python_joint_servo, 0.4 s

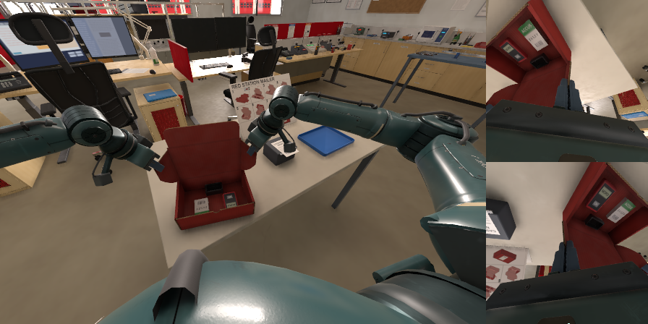R joints 81 50 -78 108 76 -74 18, 512 -168 200, 34 23 -91, -63 77 -4, 2. L joints 95 45 -97 105 83 -62 18, 520 131 197, 33 -27 -91, 69 72 4, 2. Torso joints 414. Base. Head -16 43. Camera 109 -23 547, 70 -20 -68, -27 -96 0
right.servo_j([1.407, 0.881, -1.364, 1.887, 1.328, -1.285, 0.312])
right.gripper.move(0.002)
left.servo_j([1.665, 0.783, -1.699, 1.828, 1.455, -1.089, 0.314])
left.gripper.move(0.002)
torso.move(0.414)
base.move(0.000, 0.000, 0.000)
head.move(-0.278, 0.750)

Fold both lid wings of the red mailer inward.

right.servo_j([1.390, 0.848, -1.384, 2.004, 1.133, -1.343, 0.760])
right.gripper.move(0.000)
left.servo_j([1.663, 0.753, -1.716, 1.945, 1.245, -1.142, 0.812])
left.gripper.move(0.000)
torso.move(0.416)
head.move(-0.276, 0.750)
